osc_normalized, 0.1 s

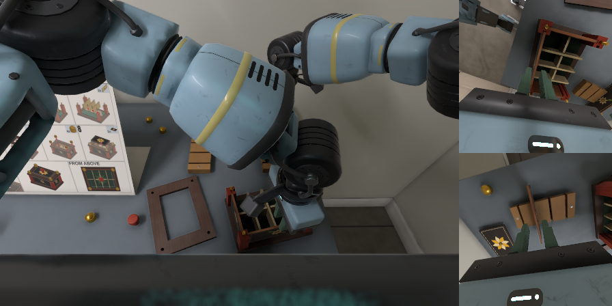R 578 -130 102, -1 0 -100, -100 -1 1, 26. L 282 -108 107, 0 0 -100, 97 24 0, 17. Base. Head 0 50. Camera 93 0 541, 64 0 -76, 0 -100 0

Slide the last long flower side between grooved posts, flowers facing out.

[0.000, -0.001, -0.035, 0.000, 0.000, 0.000, 0.52, 0.000, 0.000, 0.000, 0.000, 0.000, 0.000, 0.68, 0.000, 0.000, 0.000, 0.000, 0.000]
